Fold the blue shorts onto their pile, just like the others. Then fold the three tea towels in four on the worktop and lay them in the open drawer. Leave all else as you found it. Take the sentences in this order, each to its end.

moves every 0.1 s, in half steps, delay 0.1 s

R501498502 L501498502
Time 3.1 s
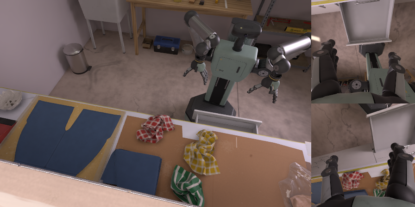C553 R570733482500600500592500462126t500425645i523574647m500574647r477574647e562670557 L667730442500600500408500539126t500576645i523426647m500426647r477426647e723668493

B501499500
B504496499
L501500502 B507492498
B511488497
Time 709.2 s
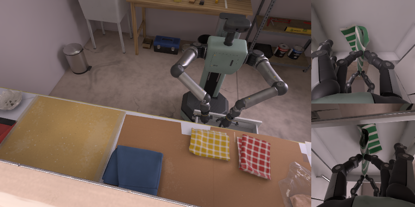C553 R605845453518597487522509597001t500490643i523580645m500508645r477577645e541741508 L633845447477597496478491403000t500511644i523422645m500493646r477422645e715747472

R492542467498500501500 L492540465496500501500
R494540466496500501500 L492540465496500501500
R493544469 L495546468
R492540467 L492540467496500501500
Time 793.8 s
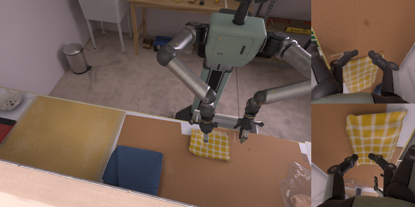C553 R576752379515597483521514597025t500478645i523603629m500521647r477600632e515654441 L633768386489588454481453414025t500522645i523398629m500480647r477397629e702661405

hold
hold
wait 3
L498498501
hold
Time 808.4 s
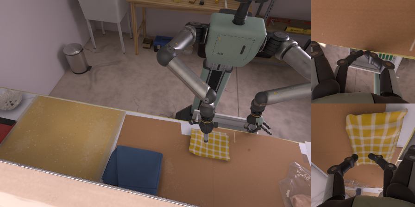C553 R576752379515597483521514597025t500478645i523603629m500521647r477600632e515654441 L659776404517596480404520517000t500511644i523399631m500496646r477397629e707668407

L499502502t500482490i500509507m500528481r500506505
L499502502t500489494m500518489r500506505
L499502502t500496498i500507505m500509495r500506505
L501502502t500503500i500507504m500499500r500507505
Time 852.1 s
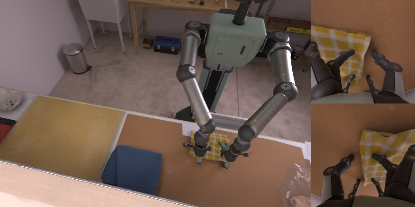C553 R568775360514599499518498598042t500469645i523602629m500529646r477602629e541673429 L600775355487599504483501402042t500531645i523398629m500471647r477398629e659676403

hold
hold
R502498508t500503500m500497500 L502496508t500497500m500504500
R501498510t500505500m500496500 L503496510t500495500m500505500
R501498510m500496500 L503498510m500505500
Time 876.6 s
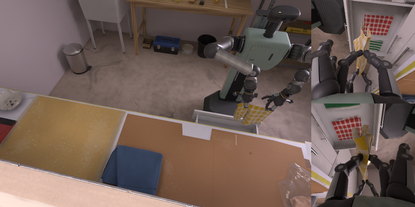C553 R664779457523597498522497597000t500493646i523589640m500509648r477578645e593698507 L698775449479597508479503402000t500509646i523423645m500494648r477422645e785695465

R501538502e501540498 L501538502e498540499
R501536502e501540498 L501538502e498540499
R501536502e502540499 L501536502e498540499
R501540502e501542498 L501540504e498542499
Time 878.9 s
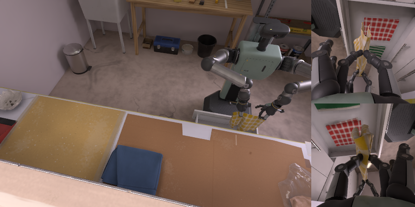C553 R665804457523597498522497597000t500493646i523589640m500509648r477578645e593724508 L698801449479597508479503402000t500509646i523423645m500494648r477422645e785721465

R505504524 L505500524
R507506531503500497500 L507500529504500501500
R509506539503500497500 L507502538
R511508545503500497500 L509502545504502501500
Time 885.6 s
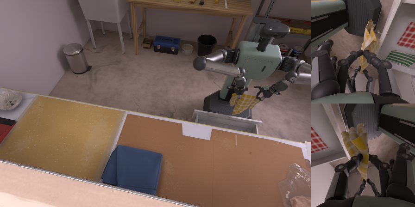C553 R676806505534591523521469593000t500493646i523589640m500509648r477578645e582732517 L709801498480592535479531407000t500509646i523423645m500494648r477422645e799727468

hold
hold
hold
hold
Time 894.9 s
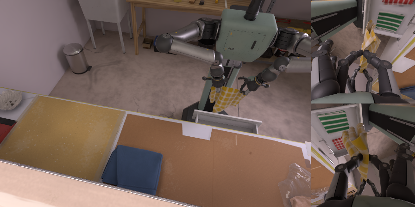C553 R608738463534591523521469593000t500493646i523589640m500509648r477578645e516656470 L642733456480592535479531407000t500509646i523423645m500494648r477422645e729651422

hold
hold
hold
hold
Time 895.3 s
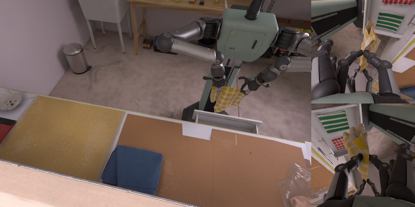C553 R608739463534591523521469593000t500493646i523589640m500509648r477578645e516656471 L642733455480592535479530407000t500509646i523423645m500494648r477422645e729651421

hold
hold
hold
hold
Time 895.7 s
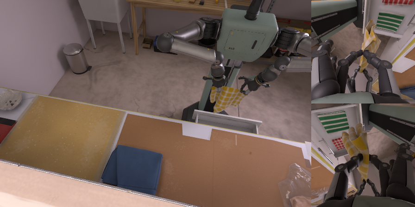C553 R608738463534591523521469593000t500493646i523589640m500509648r477578645e515656471 L642733456480592535479530407000t500509646i523423645m500494648r477422645e729651421

hold
R503500497498500501500 L503500497498500501500
R508500493 L508502493
R515502487496500501500 L515504487496500501500
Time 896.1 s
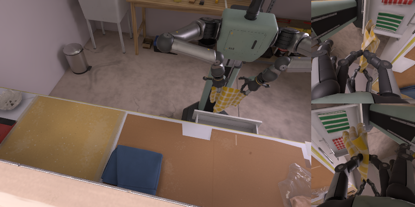C553 R609739463533592522521470593000t500493646i523589640m500509648r477578645e516656470 L642733455480592534479530407000t500509646i523423645m500494648r477422645e729651422

R518504482494500502500 L518506482494500500500
R520504475492500502500 L520506477494500500500
R519504473492500502500 L519508473494500500500
R520506467492500502500 L520510469492500500500
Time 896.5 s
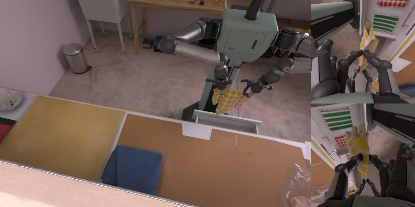C553 R613740458532593518522474594000t500493646i523589640m500509648r477578645e520655466 L646735450479593530479526406000t500509646i523423645m500494648r477422645e733651423

R518508463490500503500 L517510464490500501500
R512510461489498505500 L512512461490500501500
R503510460489498505500 L503514460490500501500
R494510458492500502500 L496514459492500500500
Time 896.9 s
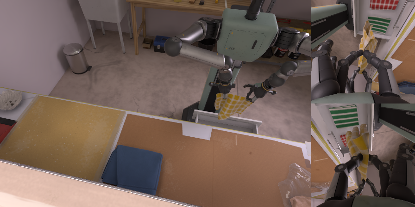C553 R616742448529595511521482596000t500493646i523589640m500509648r477578645e526655460 L649738440479595523479518404000t500509646i523423645m500494648r477422645e737652425

R490512457494500502500 L490512459493500498500
R487512456495500504500e512496492 L487512456493500498500e476496488
R488512453495500504500e514494490 L488514453494500500500e479498492
R490512453495500504500 L490514453494500500500
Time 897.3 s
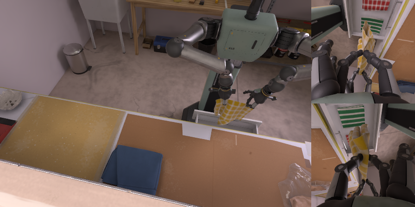C553 R614745438527596508521486597000t500493646i523589640m500509648r477578645e528655459 L647741431480596519479515403000t500509646i523423645m500494648r477422645e734652423

R489512455497500503500 L489512455496500499500
R488512453497500503500 L489512455495502497500
R488512453495500504500 L488512453493500498500
R488510453495500504500 L488510451493500498500
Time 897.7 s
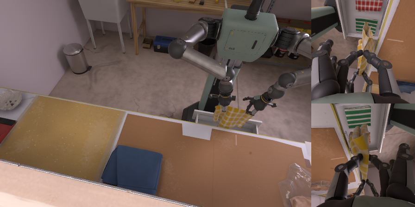C553 R611748426524597506522489597000t500493646i523589640m500509648r477578645e531656456 L644745419481597515478511403000t500509646i523423645m500494648r477422645e728653421

R488508453495500504500 L488508453494500500500
R488508453495500504500 L489508455494500500500
R488510453495500504500 L488510453493500498500
R489510455495500504500 L489510455495500497500e466498489
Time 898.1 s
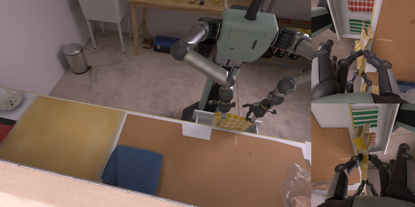C553 R609751415522598503522492597000t500493646i523589640m500509648r477578645e535656454 L642747408482598511478507403000t500509646i523423645m500494648r477422645e723654419

R489512455495500504500 L489512455495500497500e470500490
R490516457497500503500 L490514457e468504491
R490520457497500503500 L490518457496500499500
R491522457 L490522457
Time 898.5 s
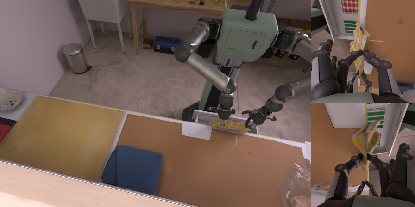C553 R606754406520598501522495598000t500493646i523589640m500509648r477578645e538657452 L640750399483598509478506403000t500509646i523423645m500494648r477422645e719654417

R490524459499500502500 L490524459498500499500
R491524461e533508484 L490526459498500499500
R491526463499500502500 L491528463498500499500
R489526464 L492526467498500499500
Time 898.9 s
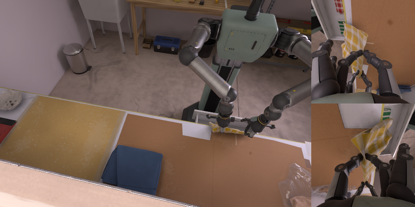C553 R604760397518598500522496598000t500493646i523589640m500509648r477578645e544660449 L638756389484598508478504403000t500509646i523423645m500494648r477422645e712657415

R490524467 L490524467498500499500
R494524473499500502500 L492526473
R493522477 L495524476
R497518482 L497520482499500498500
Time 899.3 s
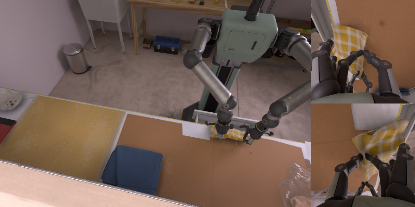C553 R603766389517599500521496598000t500493646i523589640m500509648r477578645e550663446 L636762382485599507478504402000t500509646i523423645m500494648r477422645e706661414

R496514487 L496516487
R497512490 L495510491
R496508493 L498508492498500501500
hold
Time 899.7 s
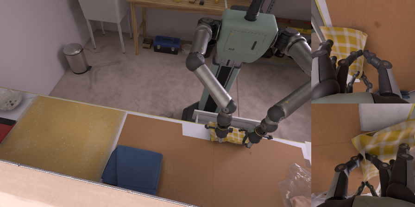C553 R602769386517599500521496598000t500493646i523589640m500509648r477578645e553666444 L635766378486599507478504403000t500509646i523423645m500494648r477422645e702663413

hold
hold
hold
hold
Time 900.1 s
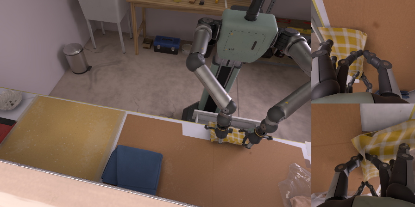C553 R602769385517599500522497598000t500493646i523589640m500509648r477578645e554666444 L635766378485599507478503402000t500509646i523423645m500494648r477422645e702664413

hold
R499500504 L501498504
hold
hold
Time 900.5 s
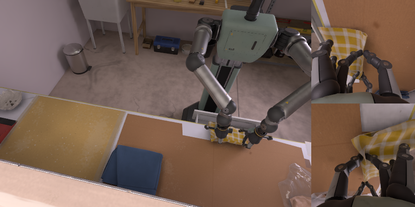C553 R602769386517599500522497598000t500493646i523589640m500509648r477578645e554666444 L635766378485599507478503402000t500509646i523423645m500494648r477422645e702664413

hold
hold
Rt500522487i500501499m500465478r500502499
R501498502t500507494i500506496m500483489r500511494
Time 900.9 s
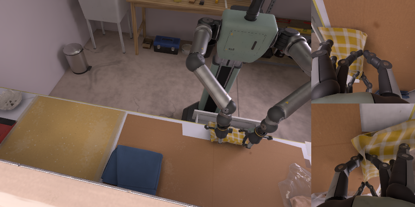C553 R602769386517599500522497598000t500493646i523589640m500509648r477578645e553666444 L635766378485599507478503402000t500509646i523423645m500494648r477422645e702664413

Rt500489498i500507495m500505497r500518489
Rt500483500i500512491m500514499
R499498502t500482500i500510492m500516500r500513491
Rt500488501m500512501r500510492
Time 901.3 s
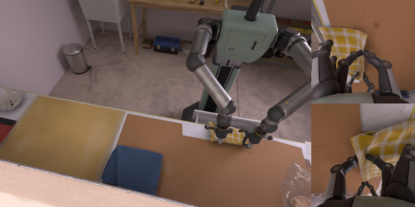C553 R602769385517599500522497598022t500480645i523599632m500519646r477596634e554666444 L635766378485599507478503402000t500509646i523423645m500494648r477422645e702664413

Rt500495500m500504500
hold
Rr500503497
R501498502
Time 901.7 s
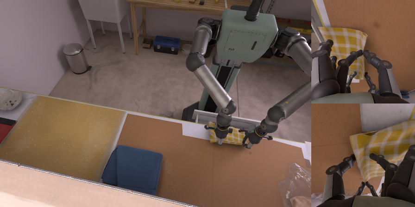C553 R602769385517599500522497598031t500475645i523603629m500524646r477600632e554666444 L635766378485599507478503402000t500509646i523423645m500494648r477422645e702664413

R500498500
hold
R498498501
hold
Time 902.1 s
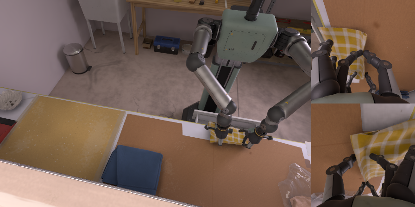C553 R602769385517599500522497598031t500475645i523603629m500524646r477600631e554667444 L635766378485599507478503402000t500509646i523423645m500494648r477422645e702664413

hold
hold
hold
R499486502t500496500m500504500
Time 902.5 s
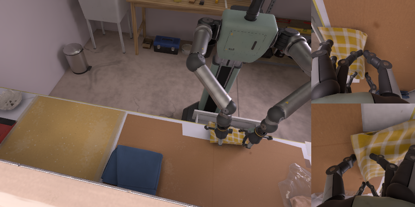C553 R602769385517599500522497598031t500475645i523603629m500524646r477600631e554667444 L635766378485599507478503402000t500509646i523423645m500494648r477422645e702664413

R497474503t500492500m500507500
R493464504t500490500m500510500
R491462505500502500500t500488500m500511500
R489468505502508499500t500490500m500509500
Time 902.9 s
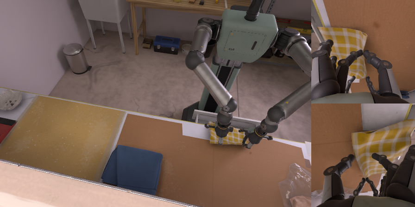C553 R601764385516599500522497598046t500468645i523603629m500531646r477600631e553664445 L635766378485599507478503402000t500509646i523423645m500494648r477422645e702664413

R488478508504516499500m500506500
R485484513503522497500
R480486516503526497500
R478486523505528496500
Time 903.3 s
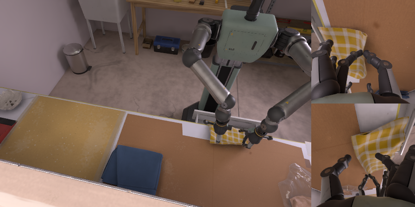C553 R598759386518598499535494594060t500460645i523603629m500538646r477600631e548661447 L635766378485599507478503402000t500509646i523423645m500494648r477422645e702664413

R477486528505528496500
R477488530503530497500
R478490531503530497500
R480492533505530494500
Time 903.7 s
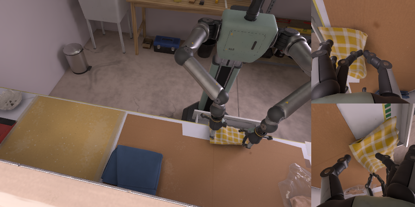C553 R592756393520598498557490582061t500460645i523603629m500538646r477600631e536662452 L635766378485599507478503402000t500509646i523423645m500494648r477422645e702664413

R481492535505528494500
R483494534505528496500
R485496534505530496500
R491496532505530496500
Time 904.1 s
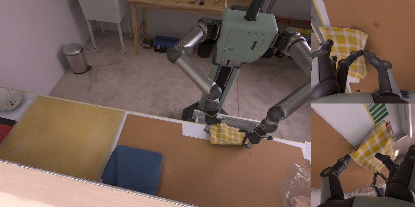C553 R589755399523597497571485569061t500460645i523603629m500538646r477600631e529663457 L635766378485599507478503402000t500509646i523423645m500494648r477422645e702664413

R493498531503530497500
R494498529503530495500e473506522
R496500528502528491500
R498500528500528492500
